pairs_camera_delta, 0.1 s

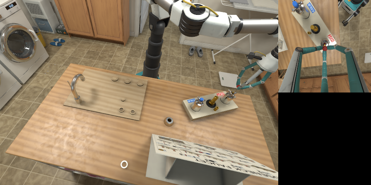R 525 -30 713, -15 58 80, 75 -46 47, 12, tips 0 -14 199, 13 8 199, -7 4 199. Base. Camera 698, 5 -59 -81

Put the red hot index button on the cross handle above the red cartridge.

position x=+0 y=+2 z=+3 rotation rx=+0.2 ry=+1.3 rz=-0.9 grip=-12 thumb thumb_x=+0 thumb_y=+11 thumb_z=-4 index index_x=-15 index_y=-11 index_z=-7 middle middle_x=+9 middle_y=-5 middle_z=-4 | base forward=+0 left=+0 turn_left=+0.0
